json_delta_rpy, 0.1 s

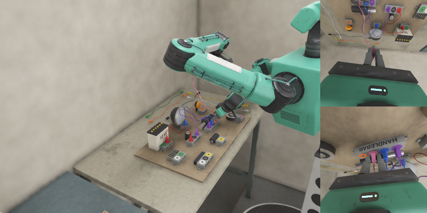R 514 44 908, 61 5 -79, -8 100 0, 22. L 519 151 1219, 43 6 -90, -13 99 0, 11. Base. Camera -354 1196 1740, 68 -58 -46, -67 -74 -6

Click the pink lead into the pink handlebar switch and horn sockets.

{"right": {"position": {"x": -5.6, "y": -2.8, "z": 10.6}}, "left": {"grip": 0.00}}
